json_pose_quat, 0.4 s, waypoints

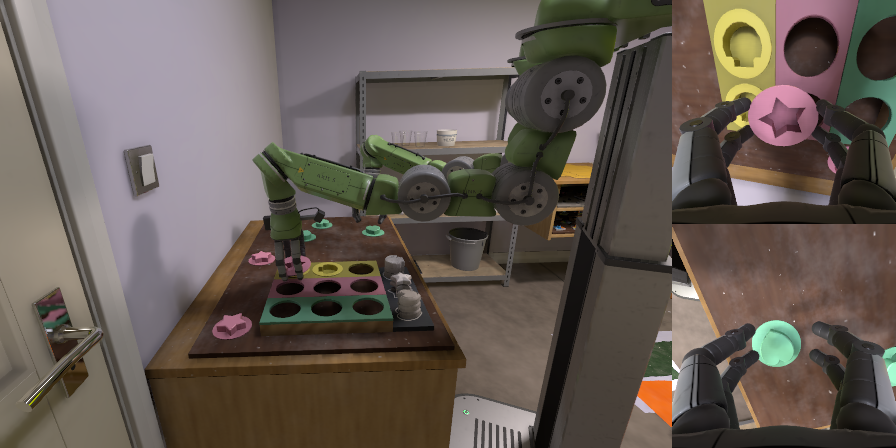R 539 -213 70, -1 21 -98, 98 19 3, 62, tips 18 -39 146, 18 39 146, -18 39 147, -18 -40 147. L 576 256 98, 0 -17 -99, -42 89 -16, 71, tips 18 43 147, 18 -44 146, -18 -44 146, -18 43 147. Base. Camera 171 895 456, 39 -86 -33, -91 -40 -3
{"right": {"position": [0.539, -0.213, 0.070], "rotation": [0.071, -0.633, -0.767, -0.076], "gripper": 0.062, "thumb": [0.018, -0.039, 0.146], "index": [0.018, 0.039, 0.146], "middle": [-0.018, 0.039, 0.147], "ring": [-0.018, -0.040, 0.147]}, "left": {"position": [0.576, 0.256, 0.098], "rotation": [0.018, 0.214, -0.973, 0.084], "gripper": 0.071, "thumb": [0.018, 0.043, 0.147], "index": [0.018, -0.044, 0.146], "middle": [-0.018, -0.044, 0.146], "ring": [-0.018, 0.043, 0.147]}, "base": [0.000, 0.000, 0.000]}

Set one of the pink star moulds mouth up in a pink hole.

{"right": {"position": [0.533, -0.236, 0.072], "rotation": [0.001, -0.606, -0.796, -0.001], "gripper": 0.063, "middle": [-0.018, 0.040, 0.147]}, "left": {"position": [0.576, 0.282, 0.090], "rotation": [-0.002, 0.218, -0.976, 0.002], "gripper": 0.056, "thumb": [0.018, 0.039, 0.147], "index": [0.018, -0.041, 0.146], "middle": [-0.018, -0.041, 0.146], "ring": [-0.018, 0.040, 0.147]}}
